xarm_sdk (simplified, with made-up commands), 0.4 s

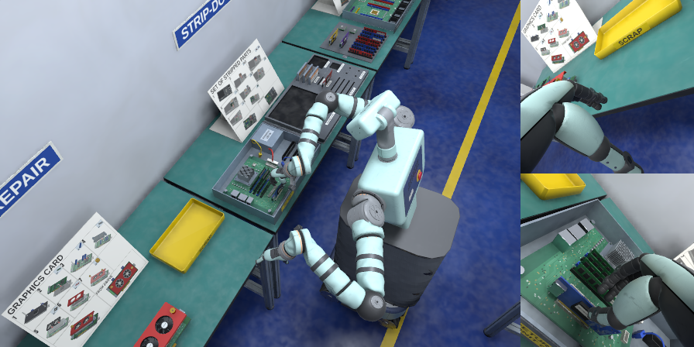R 463 161 89, 1 0 -100, 100 -3 1, 19, tips 13 24 105, 18 55 105, 4 55 106. L 319 489 113, 0 0 -100, -87 -50 0, 81, tips 13 10 103, 18 -89 104, 3 -90 105. Base. Camera -15 1029 1511, 32 -50 -80, -88 -47 -6
right.set_servo_cartesian([462.9, 160.9, 88.8, 179.7, 0.0, 88.2])
right.set_gripper_position(195)
right.move_thumb(12.7, 23.7, 104.7)
right.move_index(17.9, 54.9, 104.9)
right.move_middle(3.6, 54.6, 105.8)
left.set_servo_cartesian([318.6, 488.8, 112.7, 179.8, 0.1, -59.9])
left.set_gripper_position(850)
left.move_thumb(12.7, 10.3, 103.3)
left.move_index(17.8, -89.1, 104.3)
left.move_middle(3.4, -89.5, 105.2)
base.move(0.0, 0.0, 0.0)

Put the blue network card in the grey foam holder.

right.set_servo_cartesian([462.9, 161.0, 71.3, 179.7, 0.0, 88.2])
right.set_gripper_position(198)
right.move_thumb(12.8, 23.4, 103.9)
right.move_index(17.9, 55.1, 104.9)
right.move_middle(3.6, 54.5, 105.8)
left.set_servo_cartesian([318.7, 488.9, 112.7, 179.8, 0.1, -59.9])
base.move(0.1, -0.2, 0.0)
